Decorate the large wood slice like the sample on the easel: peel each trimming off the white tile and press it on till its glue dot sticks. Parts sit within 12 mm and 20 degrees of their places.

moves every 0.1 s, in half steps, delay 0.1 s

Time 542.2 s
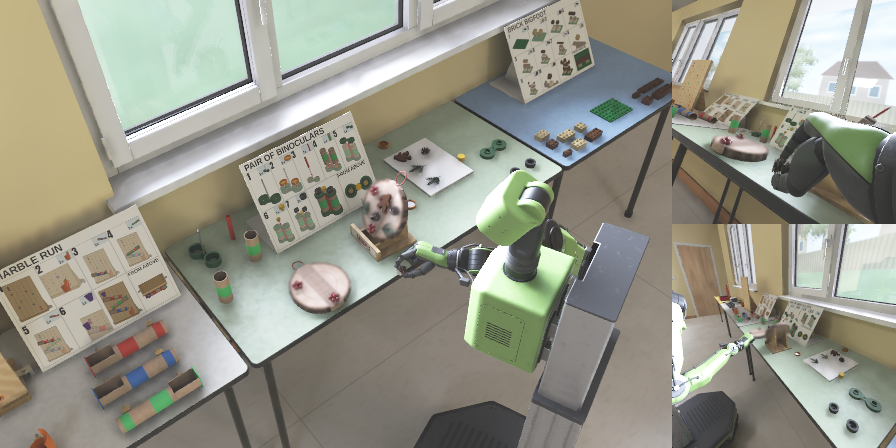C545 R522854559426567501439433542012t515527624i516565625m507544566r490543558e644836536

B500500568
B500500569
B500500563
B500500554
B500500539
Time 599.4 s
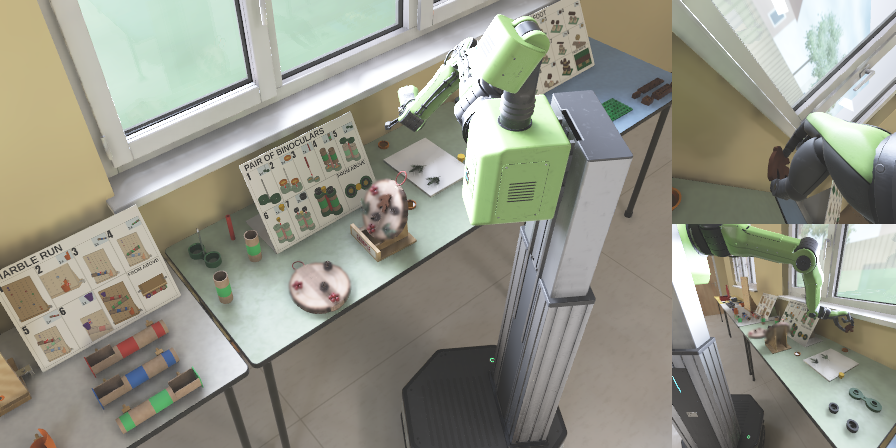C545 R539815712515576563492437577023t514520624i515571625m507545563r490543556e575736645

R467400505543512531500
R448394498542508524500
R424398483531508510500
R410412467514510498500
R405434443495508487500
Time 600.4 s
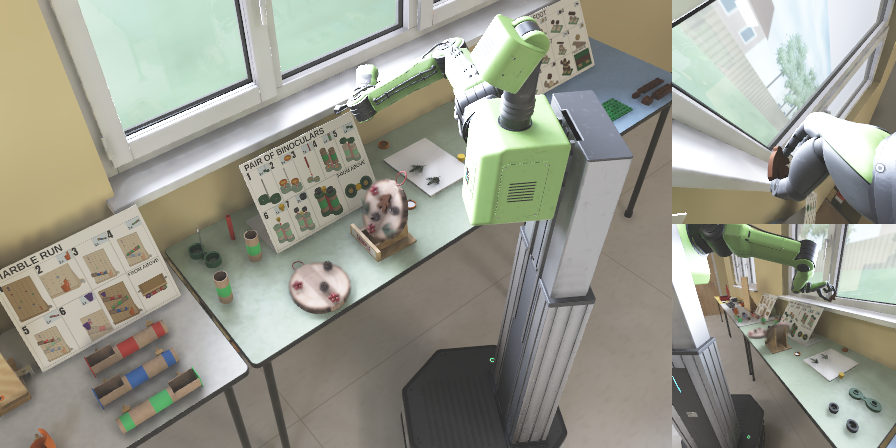C545 R504780690522569569498429571023t514520624i515571625m507545563r490543556e563735645

R435512402458476476500
R444514412465474480500
R457514432474478486500
R470510451483482490500
R484506473490490493500
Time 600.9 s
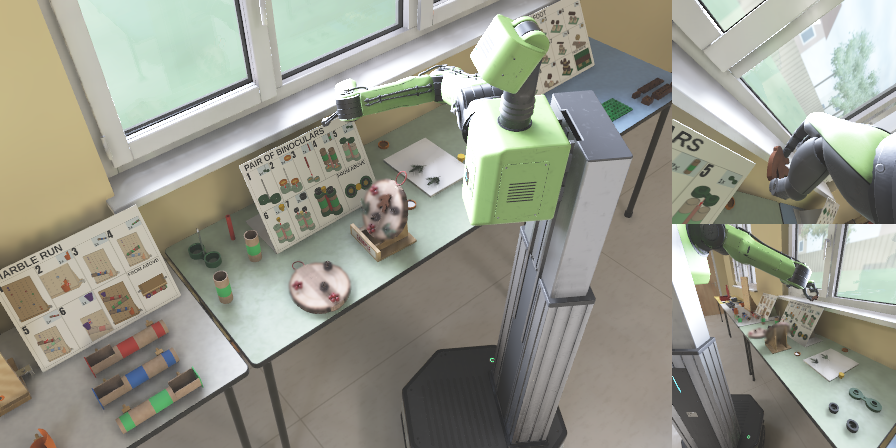C545 R491783668524583551474455586023t515520624i515571625m507545563r490543556e559752640

R493502490496496498500
hold
hold
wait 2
Rt499509499
hold
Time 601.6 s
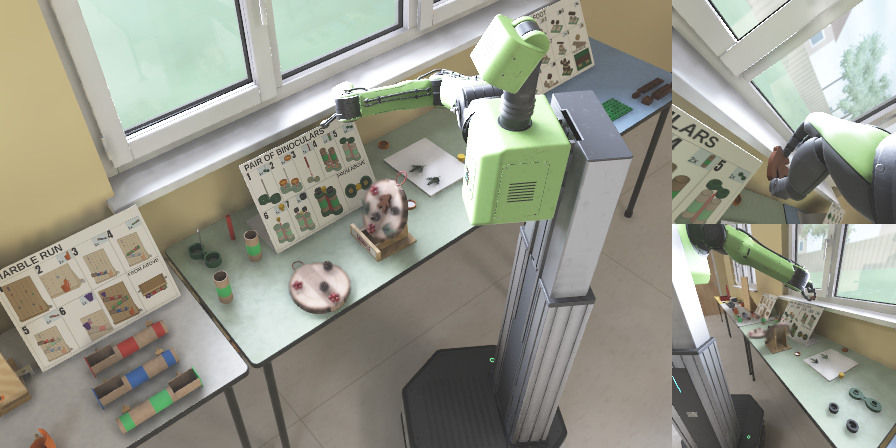C545 R489784665524584548468460586023t515520624i515571625m507545563r490543556e558755638

R500500500t500509498
hold
hold
B500500503
B500500513
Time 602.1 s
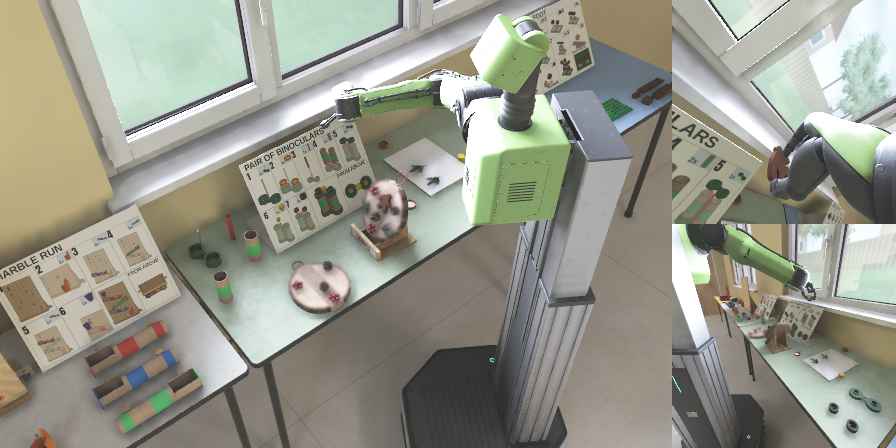C545 R489784665524584548468460586023t514520624i515571625m507545563r490543556e558755638

B500500528
R497500497 B500500544
B500500556
R497498497 B500500566
R499498497500500500500 B500500571
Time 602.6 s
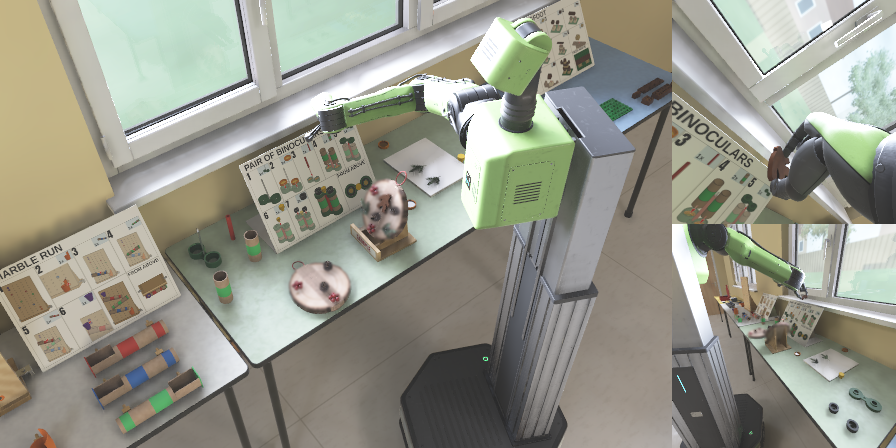C545 R470784649517585551457460581023t514520624i515571625m507545563r490543556e544755634

B500500574
B500500573
B500500570
B500500562
B500500552
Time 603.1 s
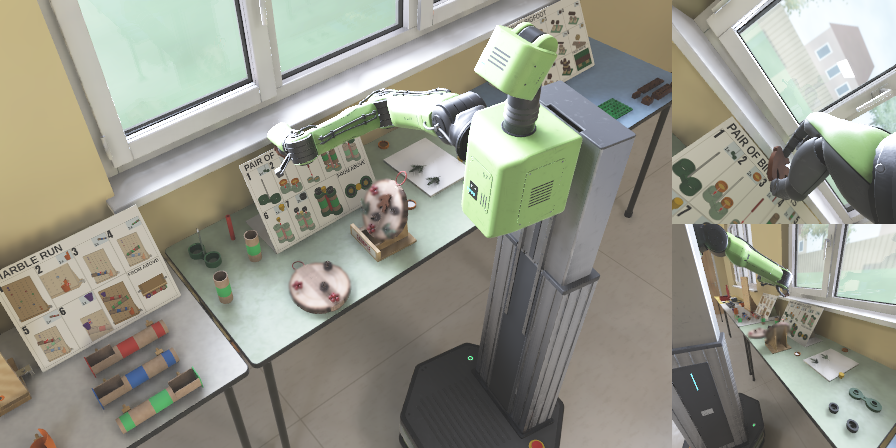C545 R440784614503585553437460567023t514520624i515571625m507545563r490543556e516755619

B500500539
B500500524
R501500503 B500500509
hold
hold
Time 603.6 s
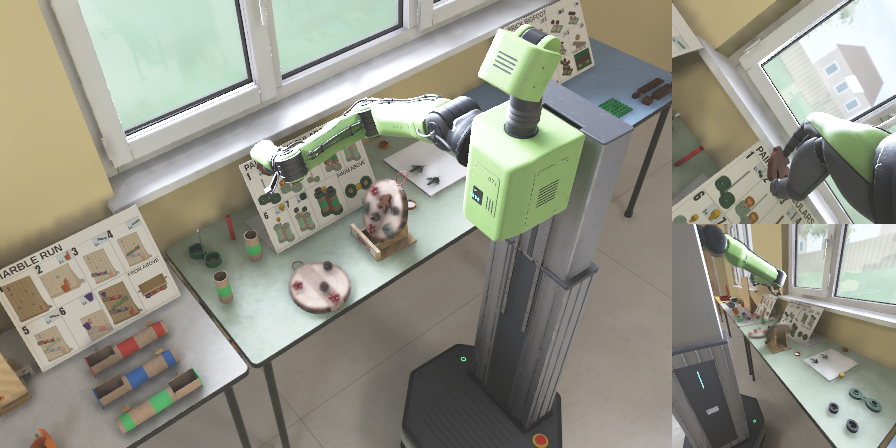C545 R431784599498584554431460560023t514520624i515571625m507545563r490543556e504755609

hold
hold
R501502498
R500514500493508501500
R498532499487516500500
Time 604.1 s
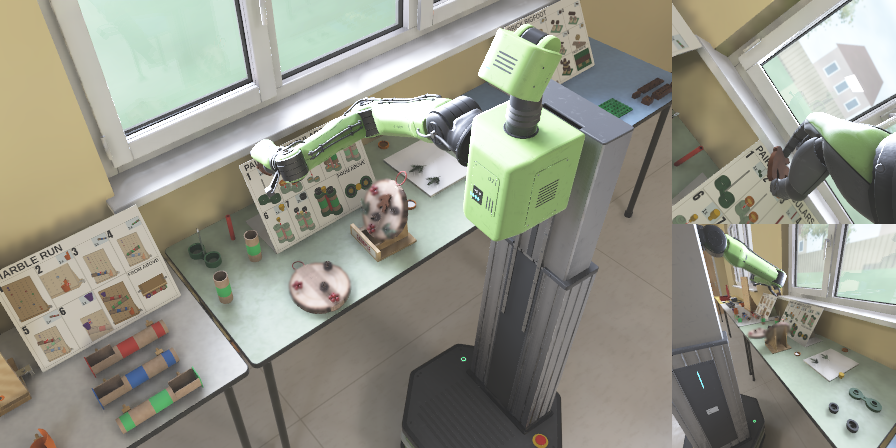C545 R432784599498585553431460560023t514520624i515571625m507545563r490543556e505755609

R497550497480524500500
R496564494476532500500
R497578492473538496500
R499588488472542494500
R502592486476546491500
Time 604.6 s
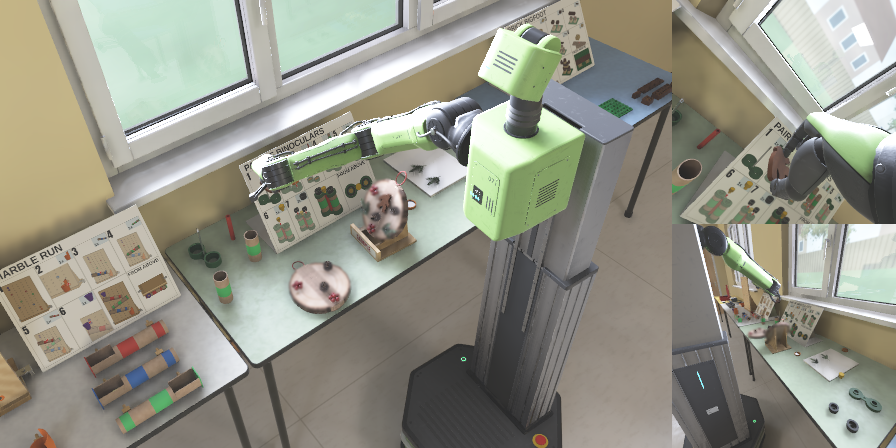C545 R432801597512594533451477584023t514520624i515571625m507545563r490543556e503766600

R507594481476548489500
R513592473480548486500
R517590464482546483500
R526588457484546477500
R537584449488544474500
